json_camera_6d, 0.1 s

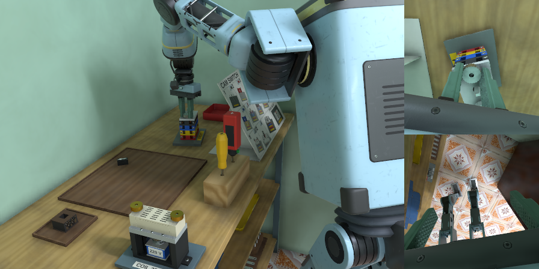R 508 -231 1168, 4 92 40, 98 -11 15, 110. L -58 -77 1334, 4 93 37, -81 -19 55, 26. Base. Camera 572, -4 -92 -39
{"right": {"position": [0.508, -0.231, 1.168], "rotation": [-0.184, -0.385, 0.904, 0.982, -0.111, 0.152], "gripper": 0.110}, "left": {"position": [-0.058, -0.077, 1.334], "rotation": [-0.581, 0.326, -0.746, -0.813, -0.189, 0.550], "gripper": 0.026}, "base": [0.000, 0.000, 0.000]}

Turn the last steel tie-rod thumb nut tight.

{"right": {"position": [0.508, -0.231, 1.168], "rotation": [-0.184, -0.385, 0.904, 0.982, -0.111, 0.152], "gripper": 0.110}, "left": {"position": [-0.059, -0.077, 1.335], "rotation": [-0.725, 0.282, -0.628, -0.688, -0.251, 0.681], "gripper": 0.023}, "base": [0.000, 0.000, 0.000]}
